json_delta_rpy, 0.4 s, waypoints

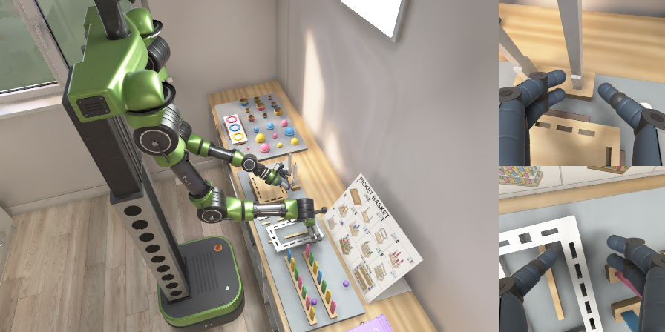R 569 -277 842, 26 -21 -94, -9 -98 19, 55, tips 0 -37 146, 12 36 147, -12 36 147. L 568 29 856, 78 14 -61, 11 -99 -9, 36, tips 0 27 146, 12 -26 147, -12 -26 147. Base. Camera 178 -983 2070, 13 69 -71, 96 -26 -7

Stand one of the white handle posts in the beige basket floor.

{"right": {"position": {"x": -14.7, "y": -1.9, "z": -0.1}, "rotation": {"roll": 4.4, "pitch": 15.7, "yaw": 6.4}, "thumb": {"thumb_x": 0.0, "thumb_y": -0.2, "thumb_z": 0.0}, "index": {"index_x": 0.0, "index_y": 0.1, "index_z": 0.3}, "middle": {"middle_x": 0.0, "middle_y": 0.1, "middle_z": 0.3}}, "left": {"position": {"x": -0.1, "y": -0.1, "z": 0.1}, "thumb": {"thumb_x": 0.0, "thumb_y": -0.2, "thumb_z": 0.2}, "index": {"index_x": 0.0, "index_y": -0.3, "index_z": 0.1}, "middle": {"middle_x": 0.0, "middle_y": -0.3, "middle_z": 0.1}}, "base": {"forward": 0.1, "left": 0.1, "turn_left": 0.0}}
